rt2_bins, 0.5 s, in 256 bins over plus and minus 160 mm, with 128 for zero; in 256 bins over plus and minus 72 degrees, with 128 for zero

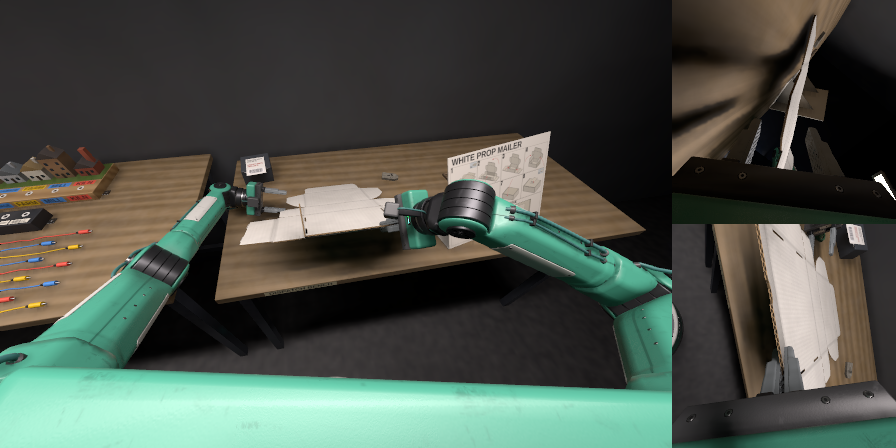R 491 -102 237, 47 41 -78, 80 16 57, 2. L 739 217 66, 8 -98 -17, 46 -12 88, 56. Base. Camera 133 3 662, 65 2 -76, 3 -100 0

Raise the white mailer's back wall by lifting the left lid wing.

0 128 128 128 128 128 128 255 130 110 136 128 128 128 255 128 128 128
